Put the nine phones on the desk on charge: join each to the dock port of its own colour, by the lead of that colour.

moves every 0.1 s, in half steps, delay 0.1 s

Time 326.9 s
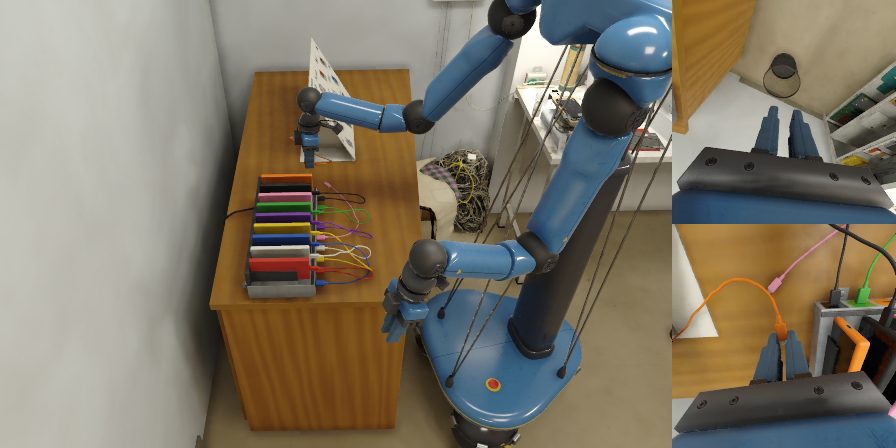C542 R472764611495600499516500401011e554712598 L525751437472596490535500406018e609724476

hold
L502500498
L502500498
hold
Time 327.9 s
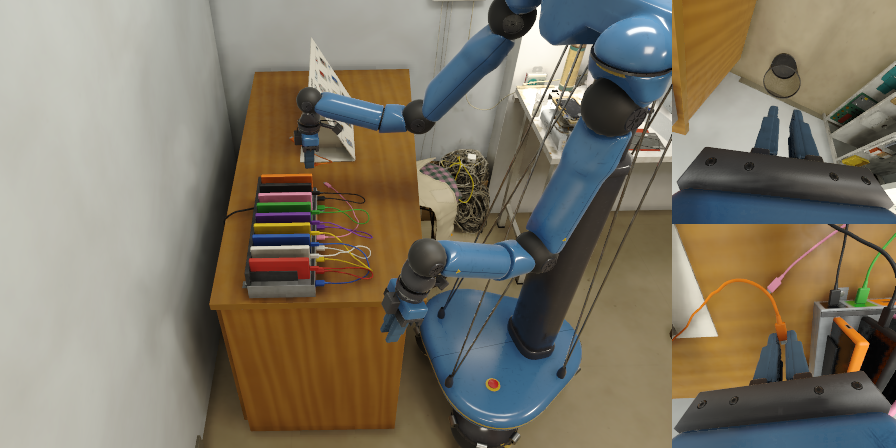C542 R472764610495600499516500401011e554711598 L525751438472596490534500406018e608724476

R490500476500496500500 B501500490
R489500472500496500500 B501500488
R487498467500494500500 B500500486
R486498461500492502500 B500500484
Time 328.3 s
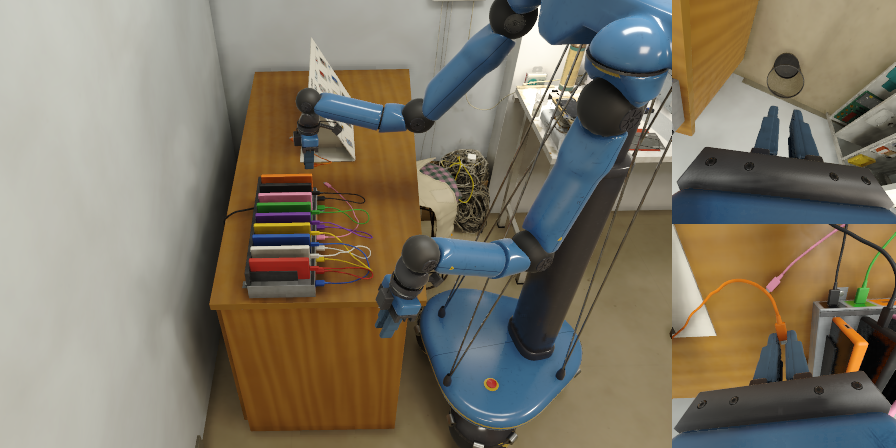C542 R472764610495600499516500401011e554710598 L521751442472596491531500405018e606724477

R486498460500492502500 B501500483
R486500456498492500500 B501500481
R484500452498492500500 B501500480
R481500450500492500500 B501500479
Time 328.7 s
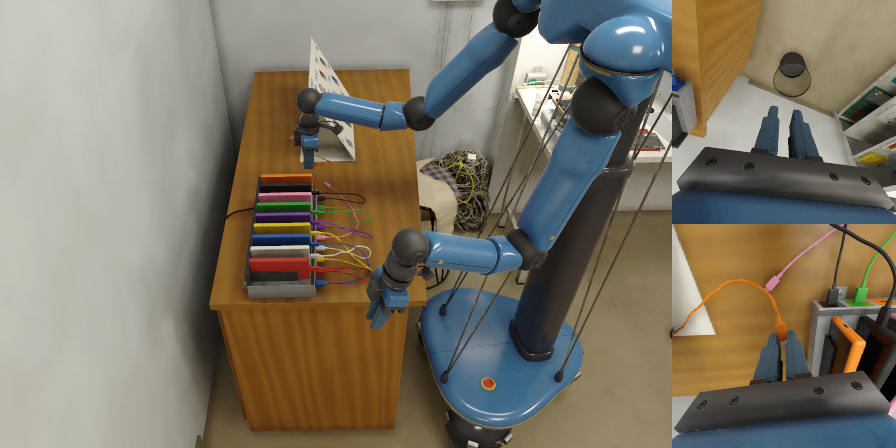C542 R472764609495600499517500401011e554709599 L516751448471596492526500403018e602724478

R482498450500492500500 B501500478
R482498447500490500500 B501499478
R481498445500490500500 B501499477
R480498445500490500500 B501500477
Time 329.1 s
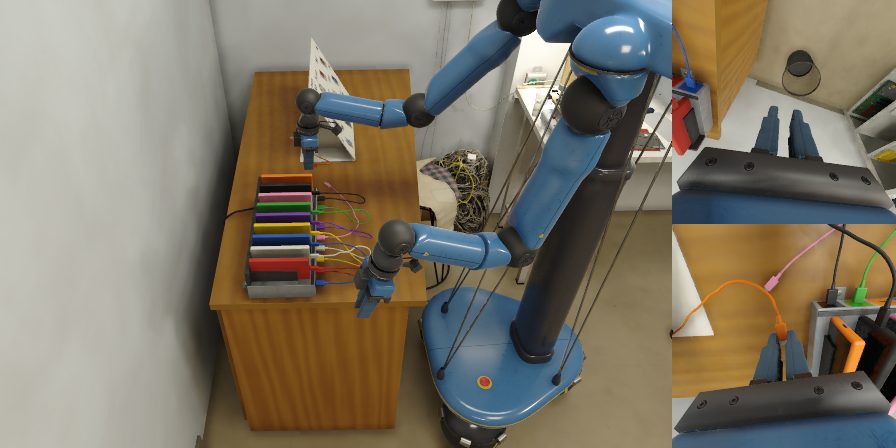C542 R472764609495600499517500401011e554707600 L509751456471596494519500402018e597724481

R481500446500490500500 B501500476
R482500442500490500500 B502500476
R481498444498490500500 B501500477
R482500447498490500500 B501500477
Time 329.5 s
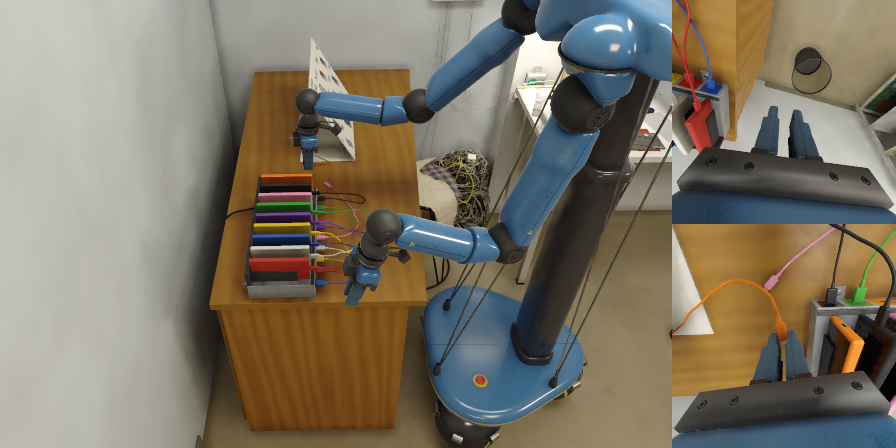C542 R472764608495600499517500402011e554704601 L502751466471596496512500401018e592724484

R483498449500492502500 B501500478
R482498449500492502500 B501500479
R484500451500492500500 B501500480
R485498453500492500500 B501500481
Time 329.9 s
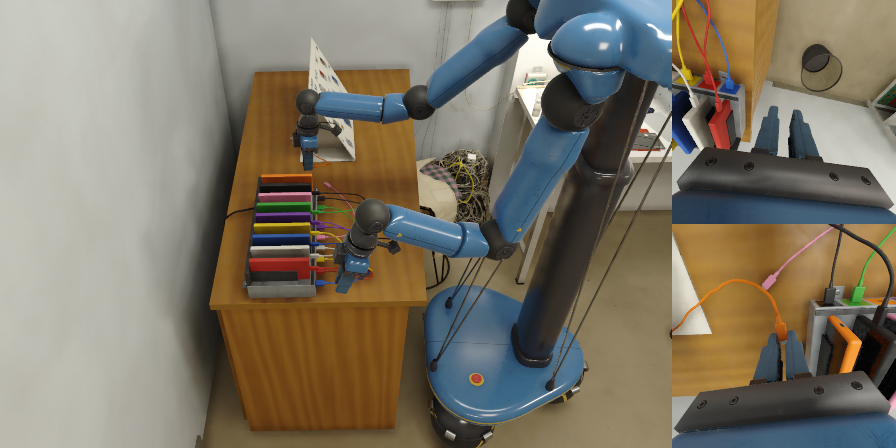C542 R471764608495600499517500402011e554701602 L497751475470596498505500400018e588724487

R485500458500492500500 B501500482
R487500461500492500500 B501500483
R489498465500494500500 B501500485
R489498469500496500500 B501500487
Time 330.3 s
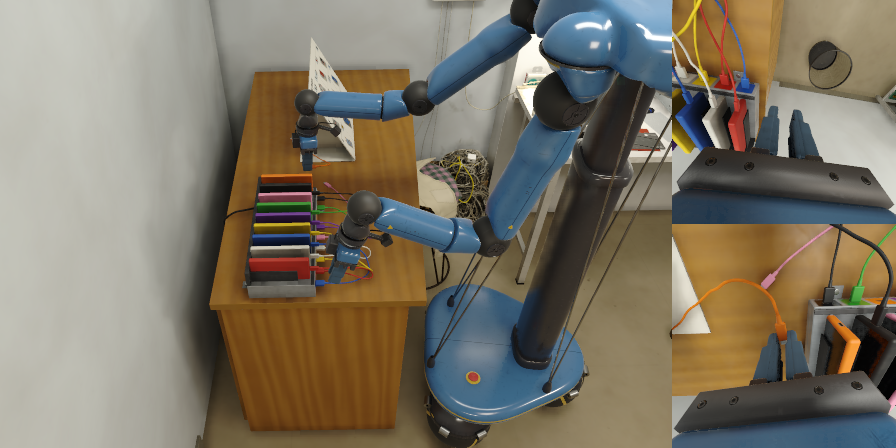C542 R471764608495600499518500402011e554698602 L493751482470596500500500400018e585724489

R491498473500496500500 B500500488
R492498479500496500500 B500500490
R495500483500496500500 B500500493
R497498486 B501500495
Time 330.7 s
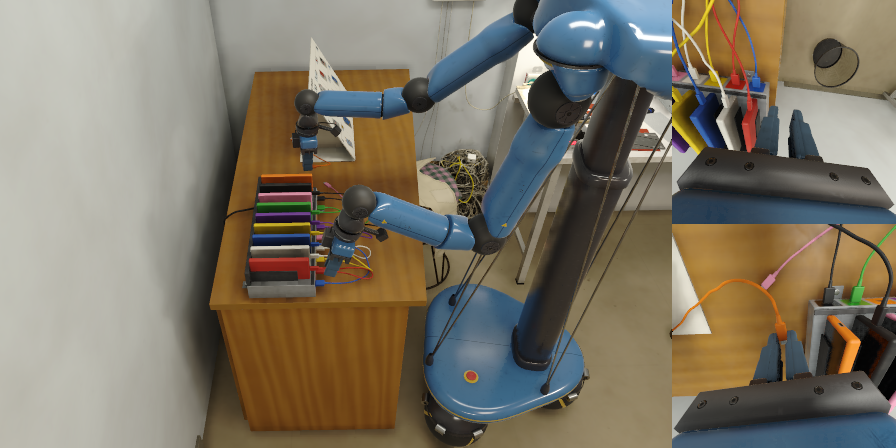C542 R471764608495600499517500402011e553696602 L491751487470596501496500400018e583724490

R498500492
B500500499
hold
hold
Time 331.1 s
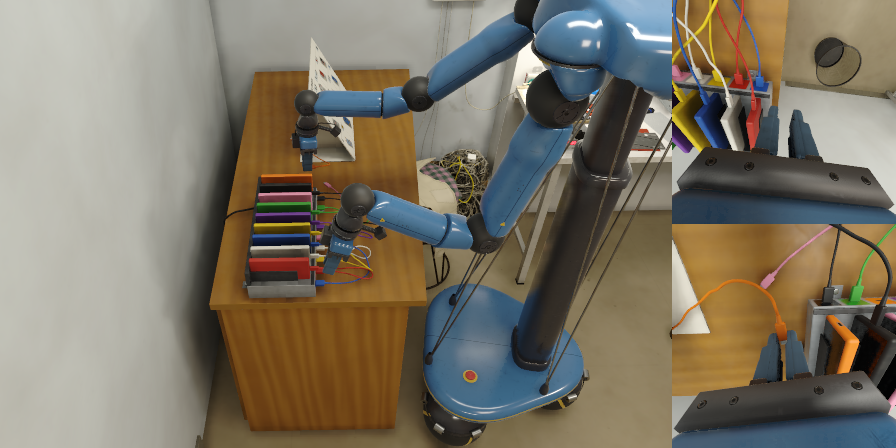C542 R471764607495600499517500402011e553696602 L491751488471596501496500400018e583724491

R504498499498500498500 L503498505
R521494494491498494500 L510500529504498501500
R538490488481498490500 L518500556508498500500
R547490480473498489500 L524500575512498499500
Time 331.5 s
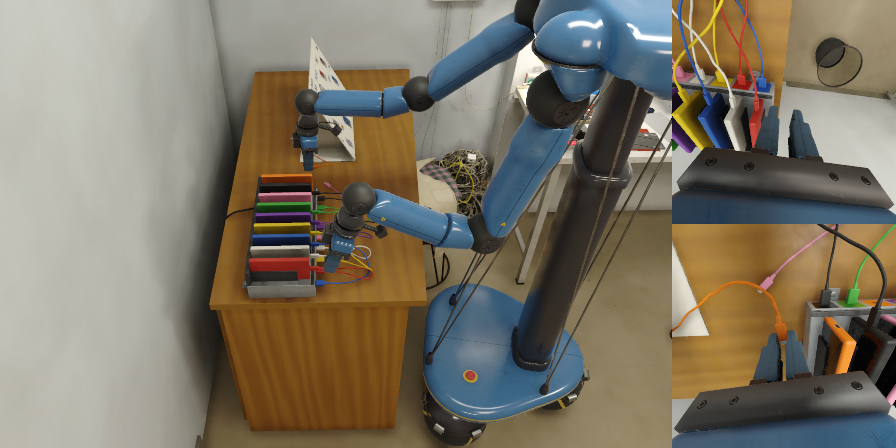C542 R474763606498600494518495402011e556698604 L492751492470595503497502400018e585724492

R549488471469498490500 L528498586515498501500
R546488464468500492500 L531498590515496501500
R541486461466502495500 L533498591515496501500
R537486462467502497500 L534498593517498503500
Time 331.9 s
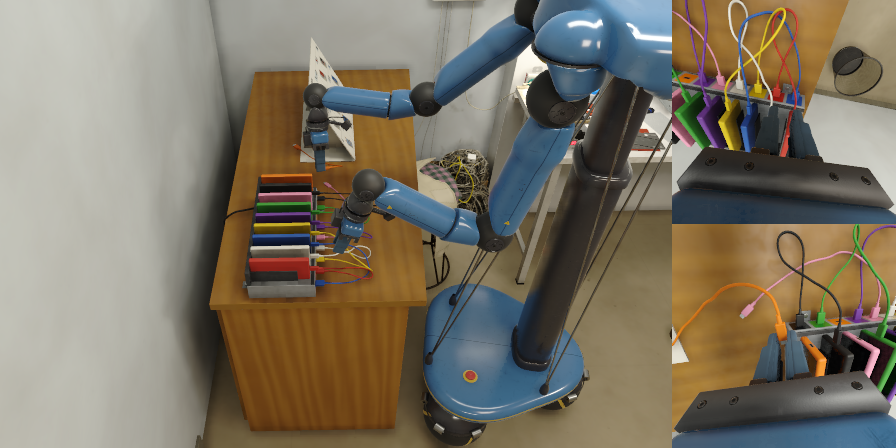C542 R484761600504596472518472406011e562704606 L499751511470595512499512401018e591725494

R537488462467504499500 L534496593519498502500
R537490462469506498500 L536496593519498502500
R537490462469506498500 L538496592519498502500
R538492457467508497500 L539494588519498502500
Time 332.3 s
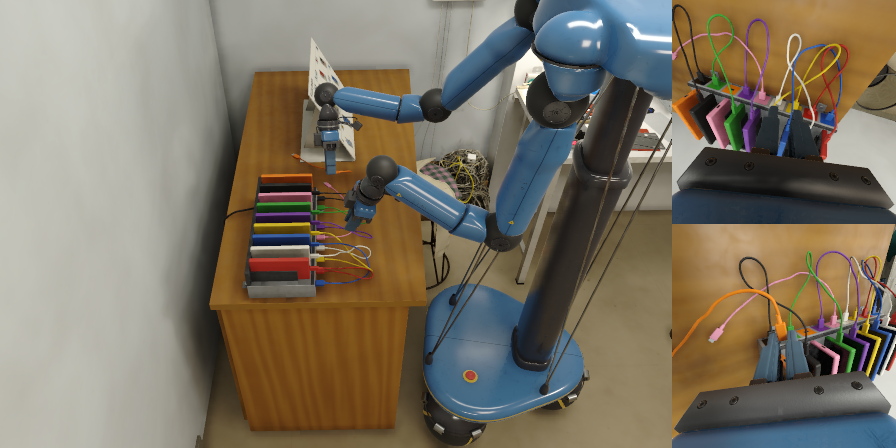C542 R492758591503586450514450415011e570710607 L506750532467592523501525403018e597726494

R540496455467508497500 L536492582519498502500
R539498453467508499500 L532494575518498500500
R539498453467508499500 L531492571516498501500
R539496453467508497500 L532492567516500501500
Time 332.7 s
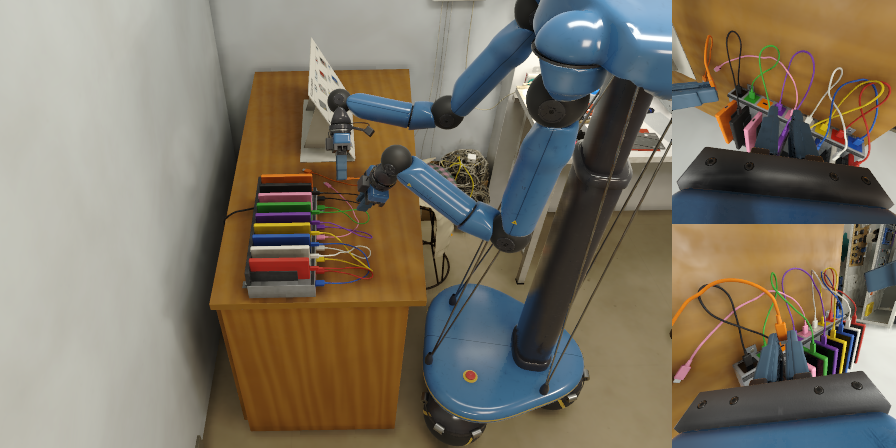C542 R501757581501571430508430429011e580716606 L514749549466588534502537407018e600726494

R539496453467508497500 L532492565516500501500
R536496458471508496500 L529492559516498501500
R531496465475508497500 L525494550515500501500
R518496480485504499500 L514496530
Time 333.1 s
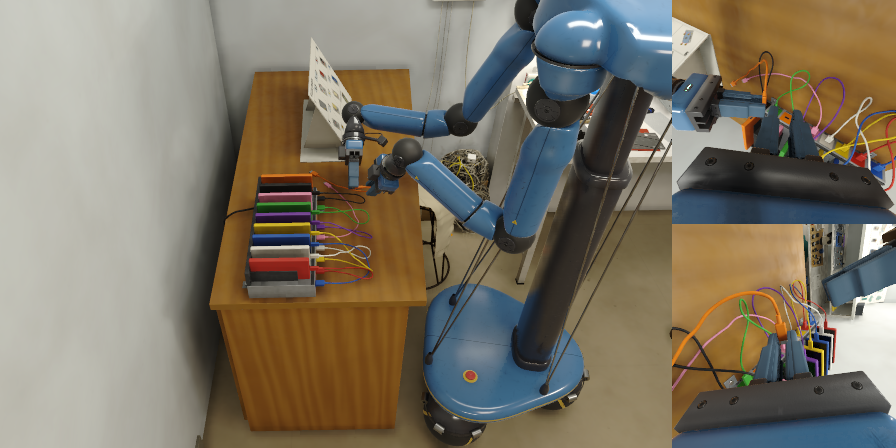C542 R509756572498553415503416447011e589720605 L521747563465583544503548412018e602726493

L506498509502500502500
R500500500
hold
hold
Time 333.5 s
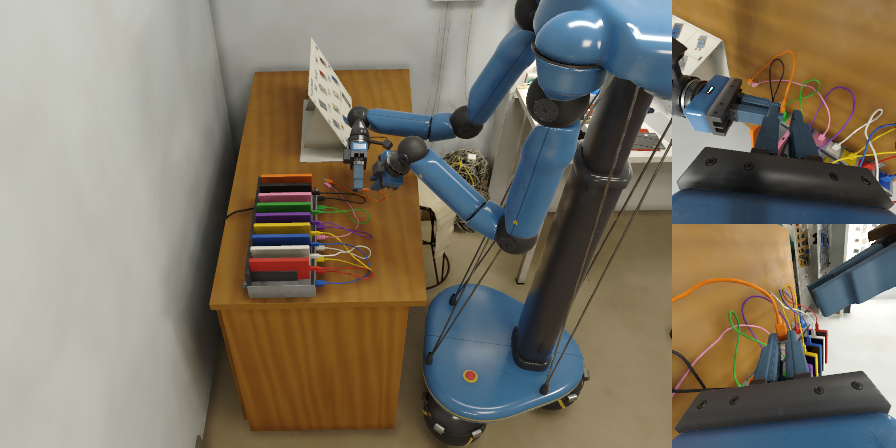C542 R510756570497550413502413450011e590721604 L522747565464582546502550413018e602726492

L500500500
hold
L498500502
hold
hold
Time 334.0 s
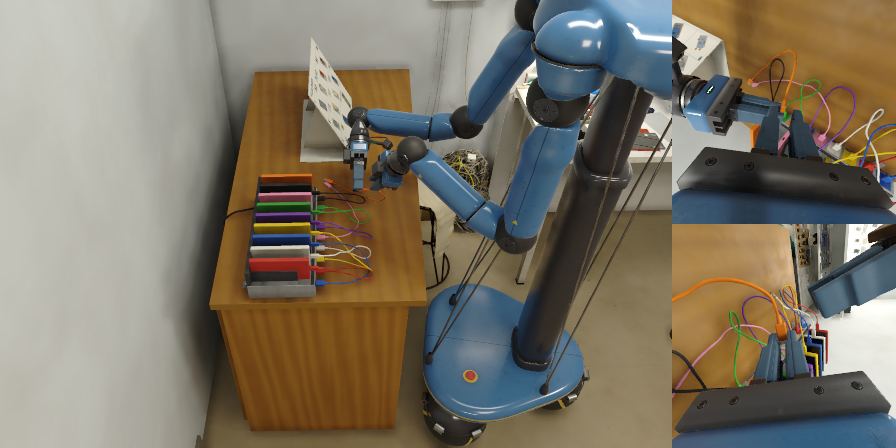C542 R510756570497550413502413450011e590721604 L522747566464582546502550413018e602726493

hold
L492518510498498498500
L486536521497496495500
L484538522
L487532517498498498500
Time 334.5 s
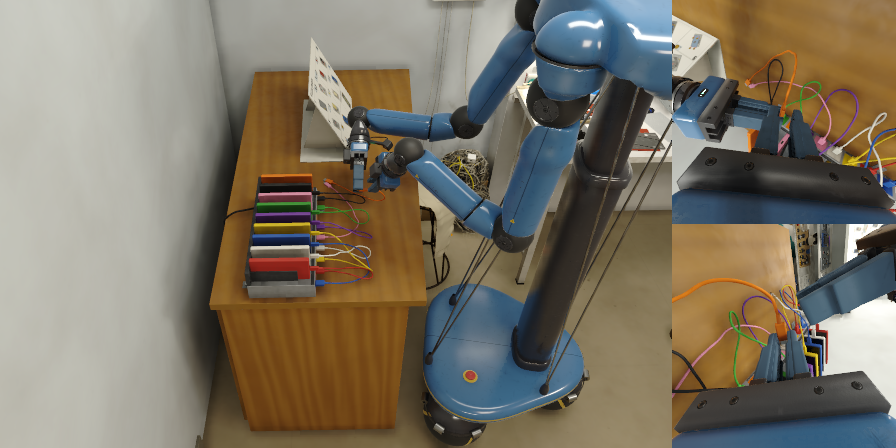C542 R511756570497550413502413450011e590721604 L520752569466583544505548413018e599726495

L490524512
L493516508
hold
L500502502
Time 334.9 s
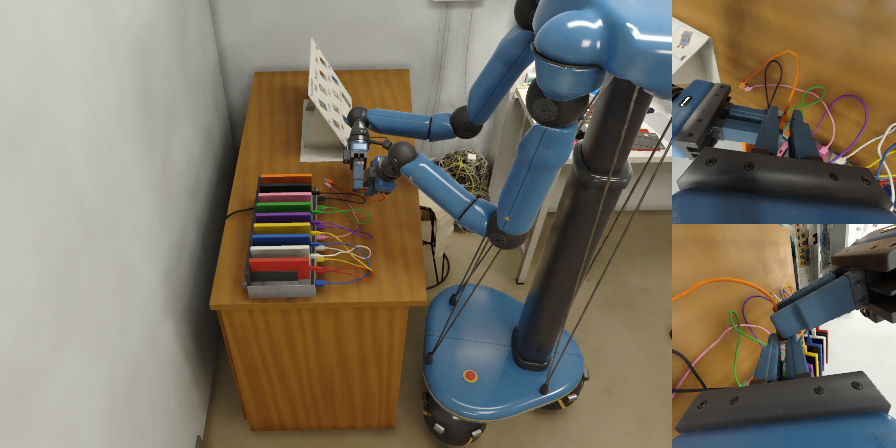C542 R510756570497550413502413450011e590721604 L517757571465583543506547412018e598726496

L500500500500500500482
hold
hold
hold
hold
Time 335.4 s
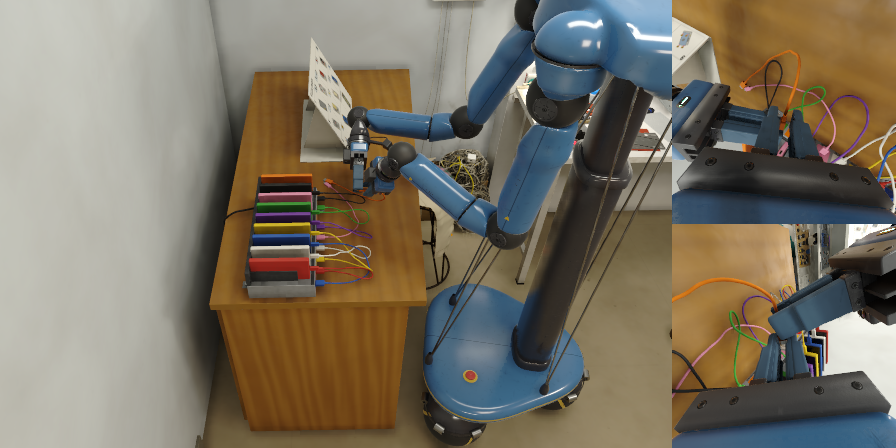C542 R510756570497550413502413450011e590721604 L517757571465583543506547412014e598726496

hold
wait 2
R500500500500500500512
L502500500500500500500
hold
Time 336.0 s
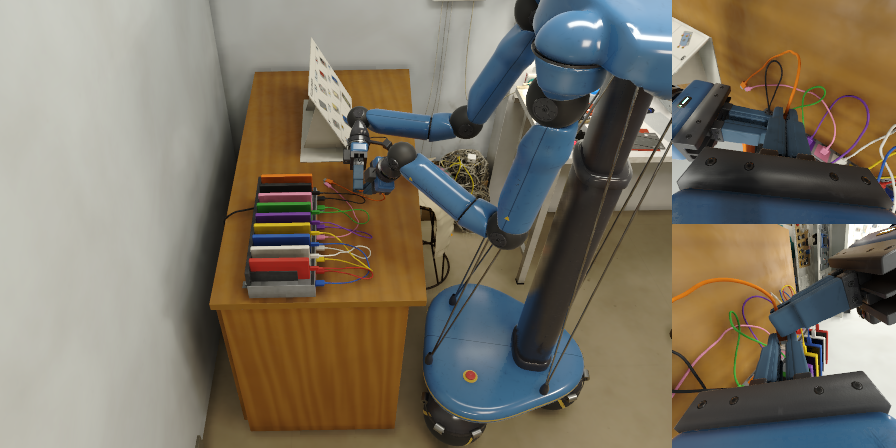C542 R511756570497550413502413450011e590721604 L517757571465583543505548412006e598726496

hold
hold
hold
R501490516
R501476543
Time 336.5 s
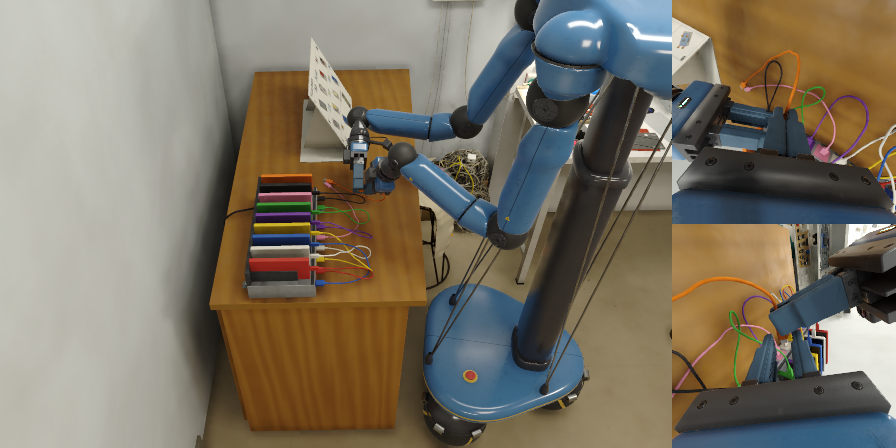C542 R511756570497550413502413450023e590721605 L518757571465583543505548412006e598726496

R504472569506504501500 L491498506498500500500
R508482586516508501500 L478496513492500500500
R509494592524510499500 L469494519488502501500
R509504592530514498500 L466494522486502501500
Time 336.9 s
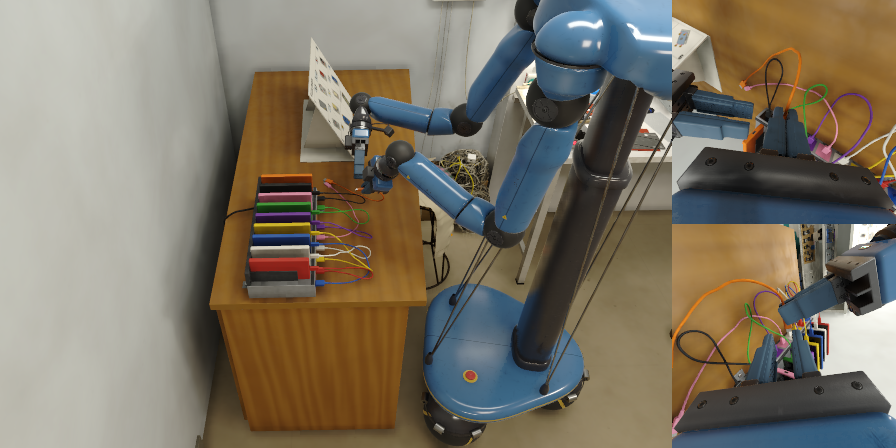C542 R512752586493557418500418443023e591721609 L514757573466585540505544410006e593725500

R510508588533516499500 L464492522484500499500
R514508585533516501500 L464492522484500499500
R514508587535516501500 L464492522485500499500
R517506588535516499500 L465492520486500501500
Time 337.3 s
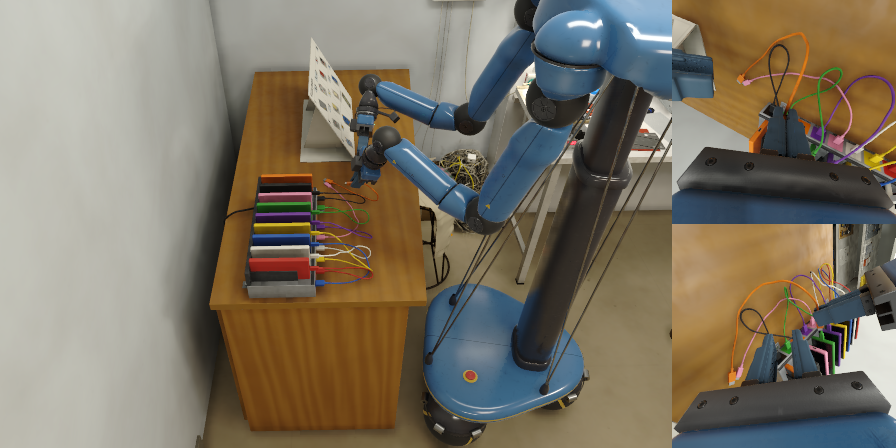C542 R514753606484575435492434426023e595722610 L506756578466589530505533406006e583722510

R518504586533516499500 L467492519484502501500
R518502586533516501500 L467492519484502499500
R518500586535518501500 L467492519485500499500
R521500588535518499500 L469494519486500501500
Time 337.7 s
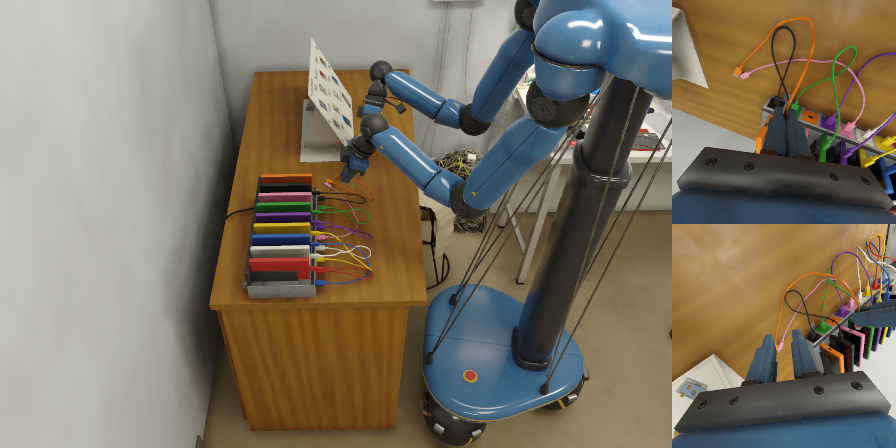C542 R518754625477588458482454413023e599722611 L499754582466592519504522402006e574717519

R524498585533516499500 L471494518486500501500
R524494585533516501500 L471492516485500499500
R526492586535518501500 L471492516485502499500
R528492586535518499500 L473492516486502501500
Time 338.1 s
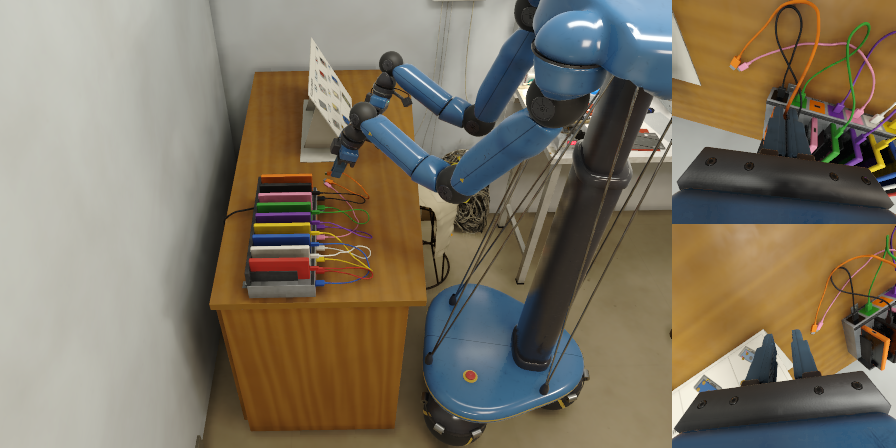C542 R523753644473595484470476408023e602723611 L492753586467594509504511401006e567711527

R525492581533516499500 L474492514486500501500
R524490575531516500500 L476494513488500501500
R520492555523512501500 L482496512492502502500
R509496525
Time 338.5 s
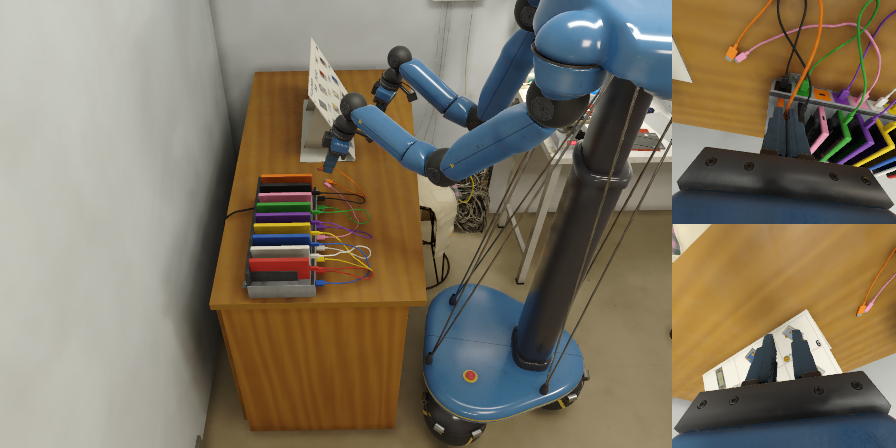C542 R529751661473596510458498409023e605724610 L486752589466594500503501400006e562705533

hold
hold
hold
hold
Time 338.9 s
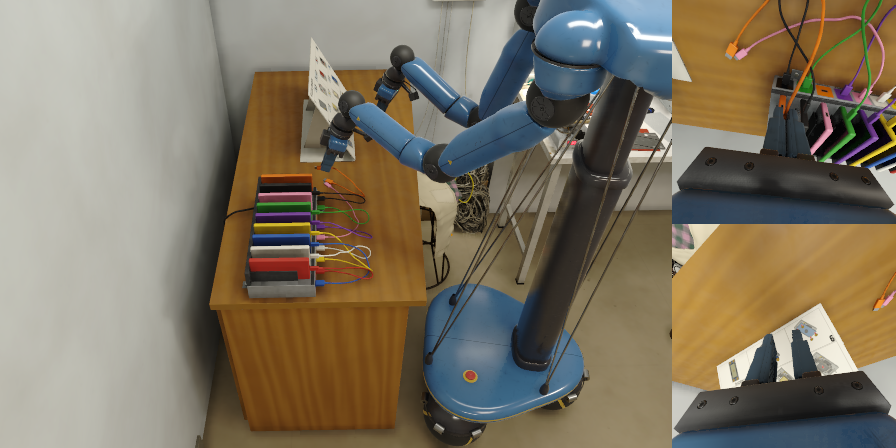C542 R529751663473595512458500409023e605724610 L486752590466594500502500400006e562705533

L500524500
R500500500 L500548500
L502554500
L500544500500500500500
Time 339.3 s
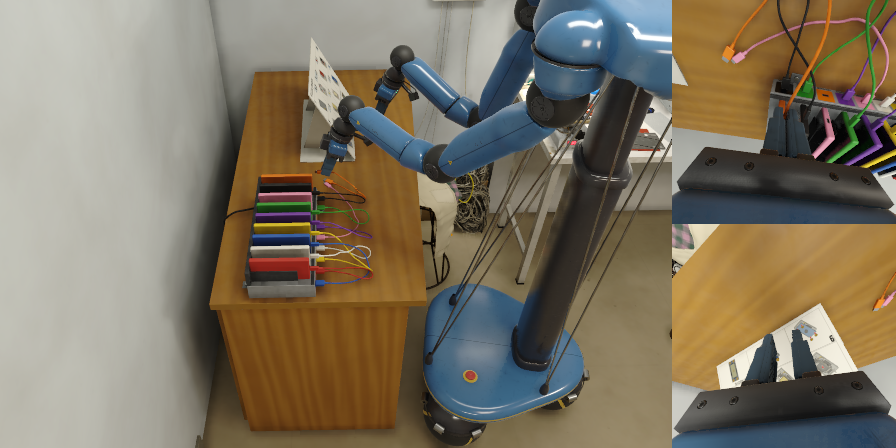C542 R529751663473595512458500409023e605724610 L486759590466594499502500400006e562705533

L500534500
L498524500
L496518499
L494512499
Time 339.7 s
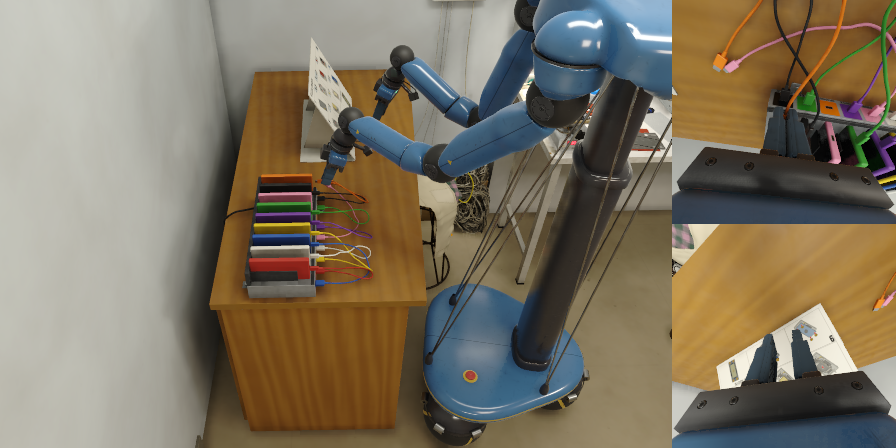C542 R529751663473595512458500409023e605724610 L486766590466594499502500400006e562704534

L494506499
L492500500
L492498500
L494498499
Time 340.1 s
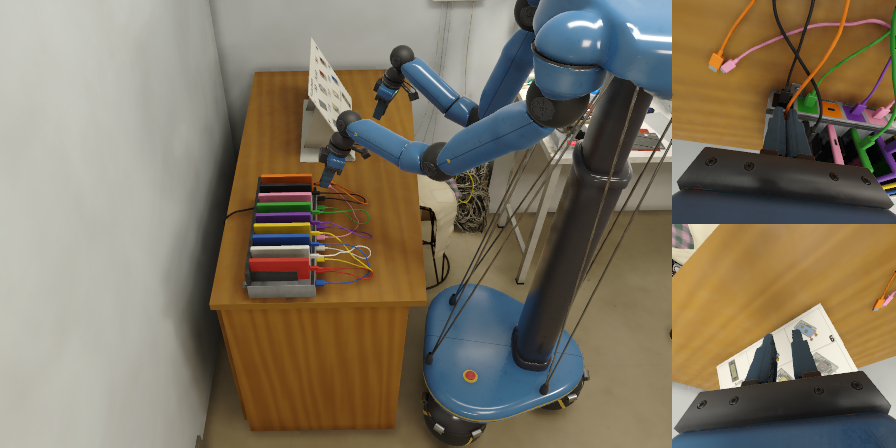C542 R529751663473595512458500409023e605724610 L484767590466594499502500400006e560703534

L492500500
L490500500498500502500
L487498499
L484498499501500504500
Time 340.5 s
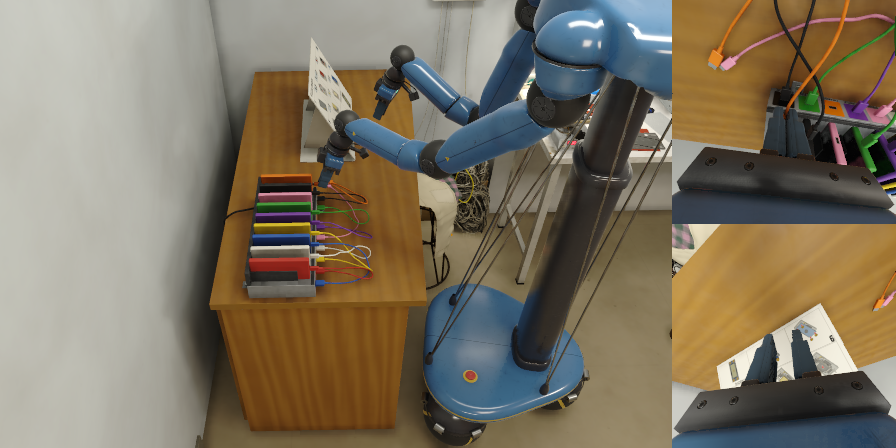C542 R530751663473595512458500409023e605724610 L483767590466594499502499400006e559702535

L480498500501498506500
L477498499
hold
L484498499
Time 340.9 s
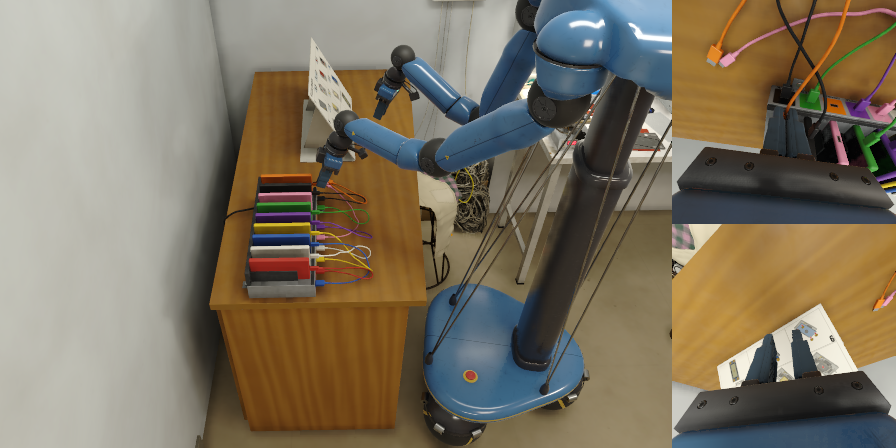C542 R530751663472595512458500409023e605724610 L482767590465594499503500400006e558701535

hold
hold
L491498498500500502500
L498498498500500500500
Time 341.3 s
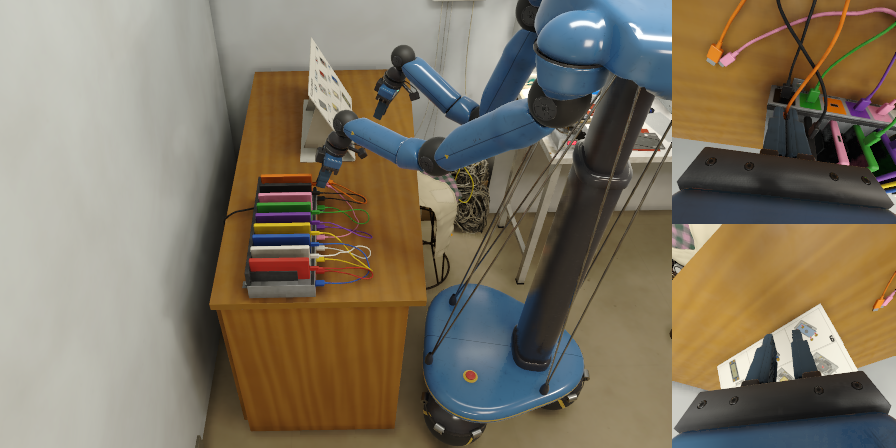C542 R530751663472595512458500409023e605724610 L482767590466594499503500400006e558701535

L502498500500500500500
L504498499
L504498499
L504498499500500500500
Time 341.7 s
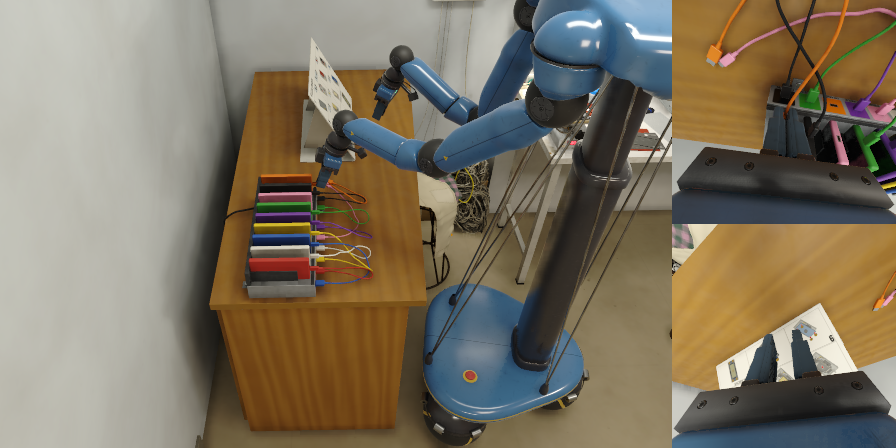C542 R529751663473595512458500409023e605724610 L482767590466594499503500400006e559702535

L498498500
L494498501
hold
hold
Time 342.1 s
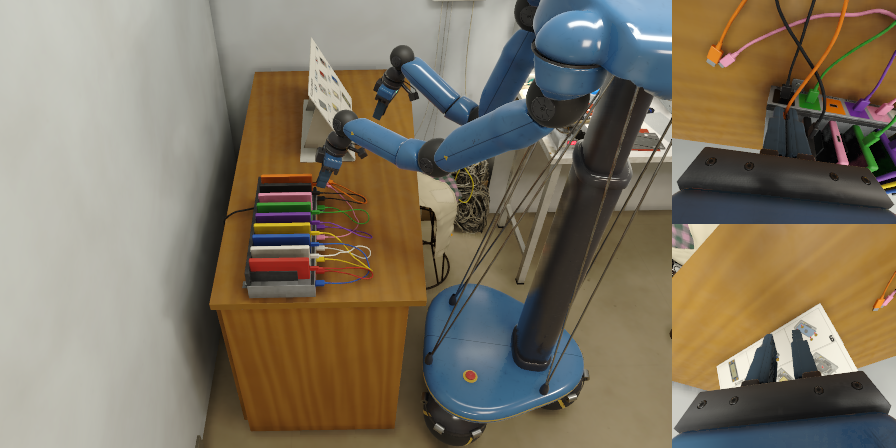C542 R529751663473595512458500409023e605724610 L482767590467594499503500400006e558701535

hold
L498498498500500500512
hold
hold
L498500500500500502500
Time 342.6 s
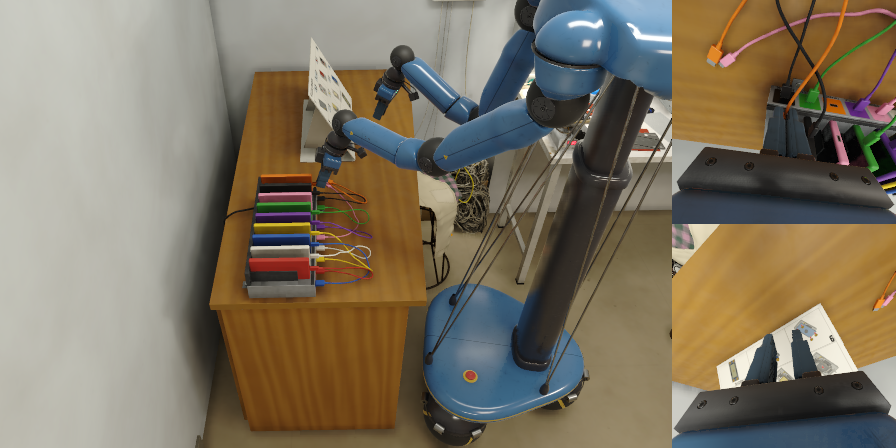C542 R529751663473595512458500409023e605724610 L482767590467594499503500400006e558701535

hold
hold
L506480499
L510446500
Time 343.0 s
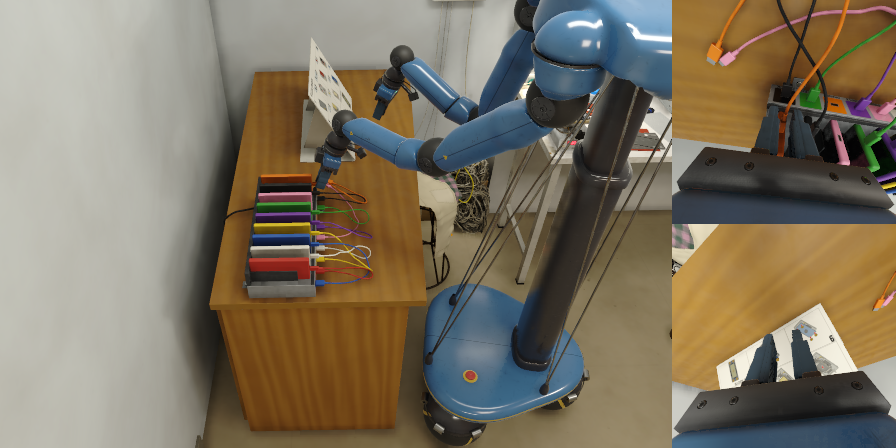C542 R529751663473595512458500409023e605724610 L482765590466594499503500400018e559702535

R495502495 L511430485500500498500
R487506484500500498500 L505438458499502494500
R477510476499502496500 L495458429501502494500
R469512470 L487482409500500492500
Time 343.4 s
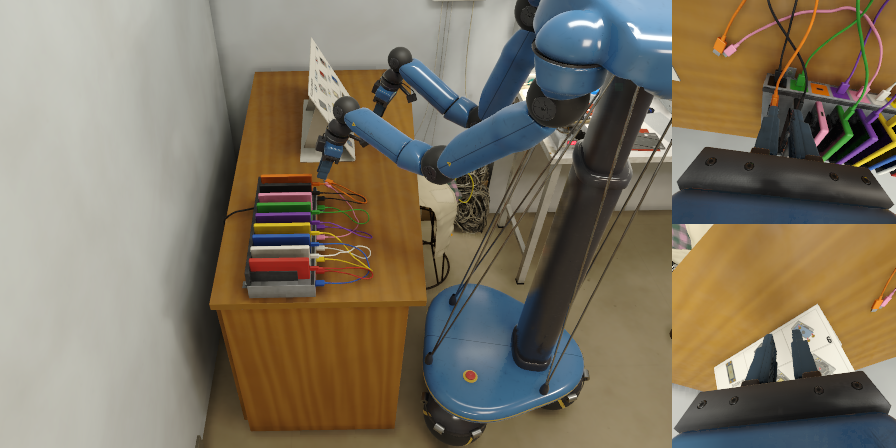C542 R526752660474596512457500410023e603724610 L483752582468595500502500400018e561706529

R464514465498502498500 L484494397500500492500
R464514465498502498500 L486496395500500492500
R466516466498502498500 L492496395
R468516466498502498500 L496496395499498494500
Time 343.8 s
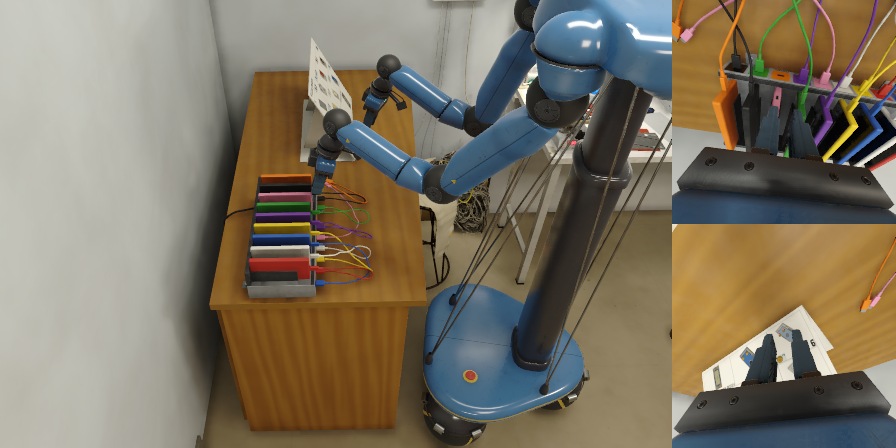C542 R518756652476596511456499410023e600723609 L480751559474596500502501400018e562712517

R468514466498502498500 L500496394499498494500
R468512464 L502498395501498496500
R466514464500502498500 L505502397501496496500
R468514464 L507504396
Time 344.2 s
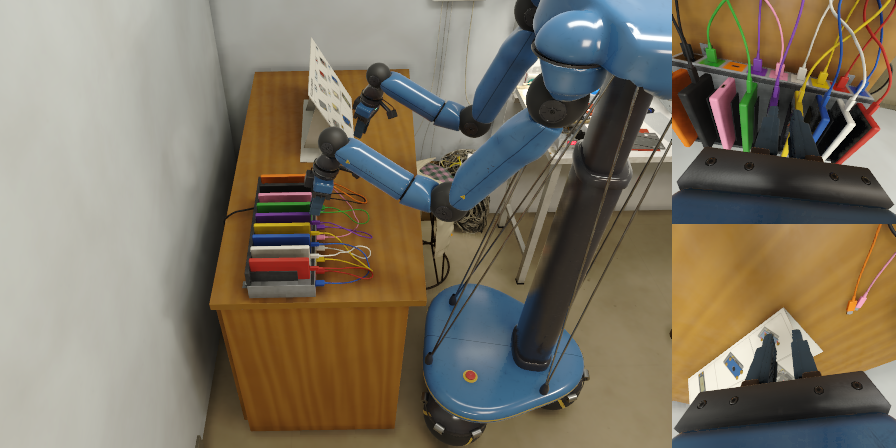C542 R511759645478597511454499411023e596722608 L480751536477597501504502400018e565716507

R468512466500502500500 L509504396500498498500
R470512465500502500500 L513504397502498500500
R470514463498502500500 L515502399
R470514463498502500500 L517502396500498500500
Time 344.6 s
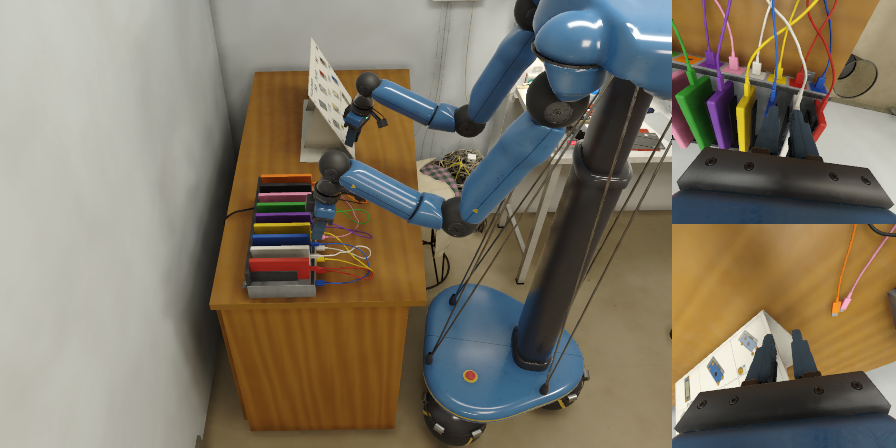C542 R504763637478597511453499412023e592721607 L483752513478597502505503400018e571720498

R470512463500502500500 L519502398498496500500
R470512463502502500500 L521500397498496502500
R470512463502504500500 L521498397498498502500
R470510463 L524498399496498503500
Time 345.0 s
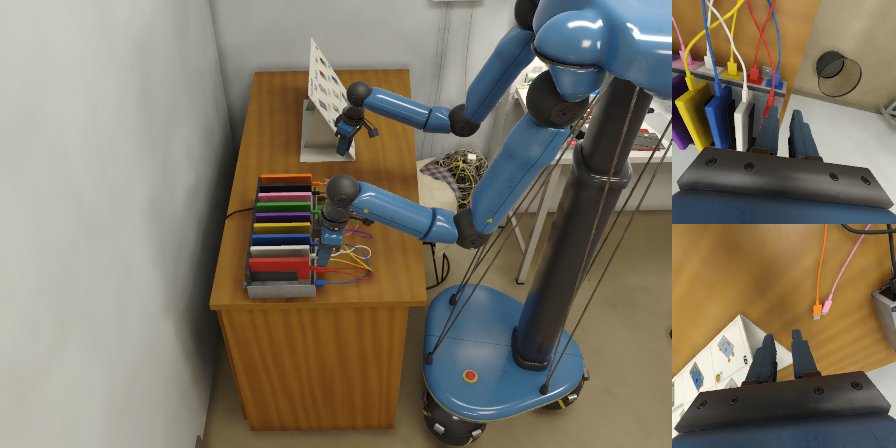C542 R497765629479597512451500413023e587719605 L488752490477597501507503400018e576722491

R472510465500502502500 L526498399497496505500
R472510465500502502500 L528496398497496507500
R474512465500502502500 L525496407495496507500
R477510468500502502500 L524496419495496505500
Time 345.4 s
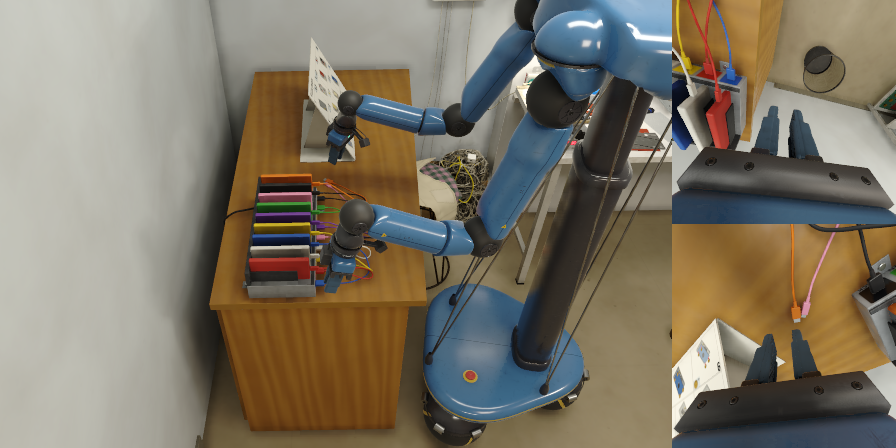C542 R491768621478597513449500414023e583718603 L493751468472596499509501400018e582724487

R485506479 L517496443496496503500
R494502491 L507498474
L501500496498500500500
hold
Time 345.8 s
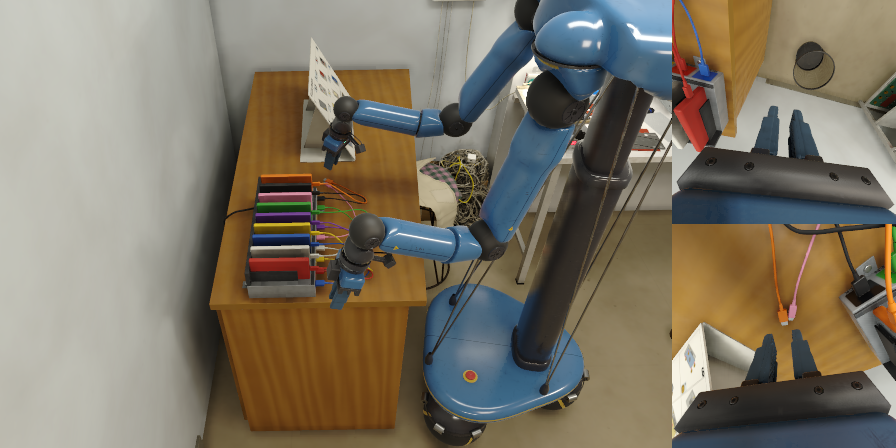C542 R489769618478597513449500414023e582717602 L495751460471596497510500401018e583724485

hold
hold
R489524506
R478550513502502500500
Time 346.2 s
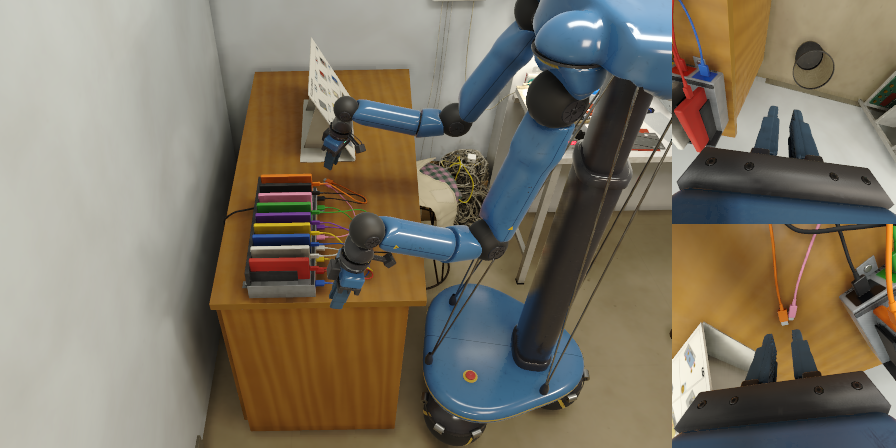C542 R488771618478597513449500414023e581717602 L495751461471596496510500401018e584724485

R476556513
R482550510500502502500
R489540506
R498530502
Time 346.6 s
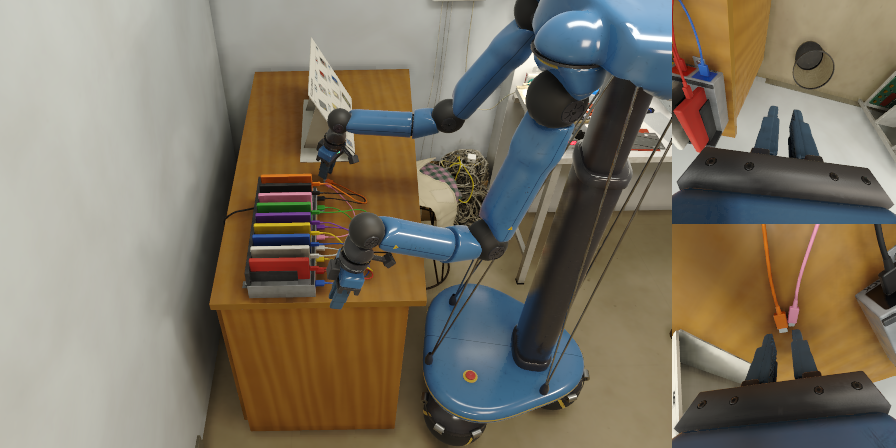C542 R484783621478597514448500415023e576714603 L495751461471596496510499401018e583724485

R500522500
R500516500
R500512500
R500512500500500500477
